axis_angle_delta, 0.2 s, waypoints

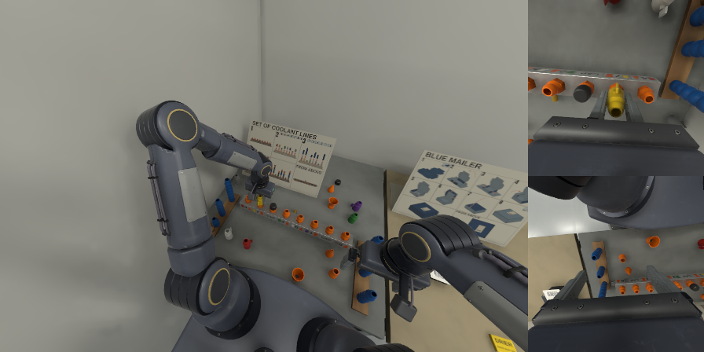R 240 -165 255, 0 0 -100, 0 100 0, 110. L 431 220 89, 0 1 -100, 0 100 1, 30. Base. Camera 43 31 742, 60 26 -75, 40 -92 0

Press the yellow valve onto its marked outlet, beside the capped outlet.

right position: -0.1 0.0 0.0; rotation: -0.66 -0.75 0.01 0.1
left position: -0.1 -0.1 -1.1; rotation: -0.85 0.52 0.08 0.1; gripper: 0.0
base: 0.0 0.0 0.0
